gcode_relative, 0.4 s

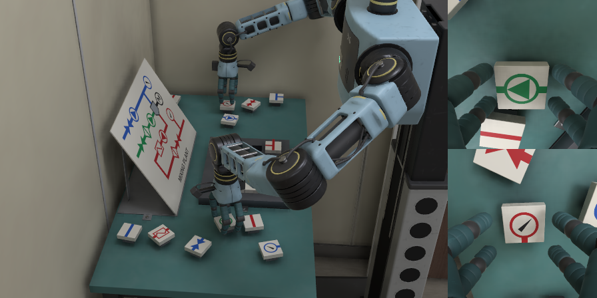R 411 -474 845, 0 0 -100, 12 99 0, 54, tips 19 -35 131, 19 35 131, -19 34 131, -19 -35 131. L 408 139 815, 1 1 -100, 37 -93 0, 53, tips 18 35 131, 19 -34 131, -19 -35 131, -19 35 131. Base. Camera 384 1282 1808, 2 -83 -56, -100 -2 -1

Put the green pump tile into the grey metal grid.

T1 G91 G1 X0.0 Y0.0 Z0.0 A0.0 B0.0 C0.0 S53.6
T2 G91 G1 X0.1 Y-0.3 Z0.6 A0.0 B0.0 C0.0 S42.9
T2 M100 (thumb) 0.0 -5.2 0.0
T2 M100 (index) 0.0 5.3 0.0
T2 M100 (middle) 0.0 5.1 0.0
T2 M100 (ring) 0.0 -5.4 0.0
